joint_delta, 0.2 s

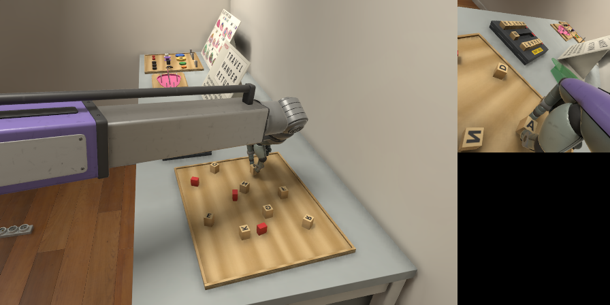R joints 0 81 293 37 -77 -89, 815 113 869, 0 0 -100, 15 99 0, 0, tips 15 33 122, 16 64 122, 6 33 79, -8 30 72, -17 30 63. Torso joints 696. Base. Camera 329 -473 1385, 47 70 -53, 83 -55 1

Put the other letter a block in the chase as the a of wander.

R489518476503536574499t501508498i501493499m501499496r500499496l501500498
